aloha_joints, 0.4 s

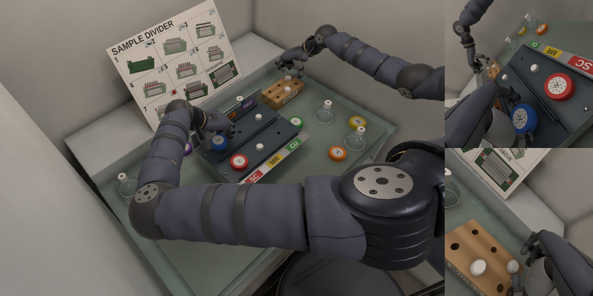R joints 49 9 -23 46 33 -56 -16, 727 -169 77, 0 0 -100, 92 39 0, 23, tips 17 20 106, 17 73 107, 7 43 74, -10 40 66, -21 39 59. L joints 65 52 -82 83 110 -52 -74, 553 232 116, 14 0 -99, -5 100 0, 49, tips 16 -13 124, 24 -77 125, 7 -78 125, -10 -43 56, -22 -42 51. Torso joints 781. Base. Camera 18 456 836, 55 -24 -80, -48 -88 -6
[1.134, 0.912, -1.439, 1.444, 1.917, -0.913, -1.289, 0.51, 0.016, -0.013, 0.124, 0.024, -0.077, 0.125, 0.007, -0.078, 0.125, -0.010, -0.043, 0.056, -0.022, -0.042, 0.051, 0.860, 0.157, -0.400, 0.807, 0.568, -0.976, -0.281, 0.24, 0.017, 0.020, 0.106, 0.017, 0.073, 0.107, 0.007, 0.043, 0.074, -0.010, 0.040, 0.066, -0.021, 0.039, 0.059, 0.781, 0.000, 0.000, 0.000]

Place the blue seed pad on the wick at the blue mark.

[1.134, 0.905, -1.441, 1.437, 1.916, -0.917, -1.282, 0.35, 0.016, -0.025, 0.123, 0.024, -0.071, 0.124, 0.006, -0.071, 0.124, -0.011, -0.042, 0.056, -0.022, -0.042, 0.051, 0.860, 0.157, -0.400, 0.806, 0.568, -0.976, -0.281, 0.24, 0.016, 0.020, 0.106, 0.017, 0.073, 0.107, 0.007, 0.044, 0.074, -0.010, 0.040, 0.066, -0.021, 0.039, 0.059, 0.781, 0.000, 0.000, 0.000]
